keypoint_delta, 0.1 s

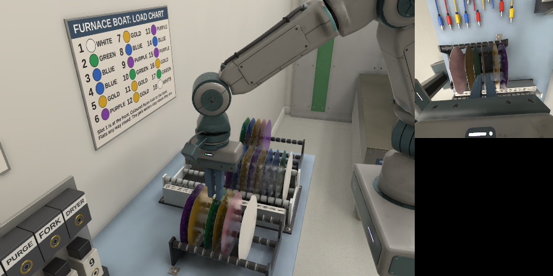R -2 401 546, 0 100 0, -92 0 38, 8. Base. Camera 572, -2 44 90, 100 5 0

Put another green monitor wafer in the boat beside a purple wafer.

R500519500505500498497500502 B500500500
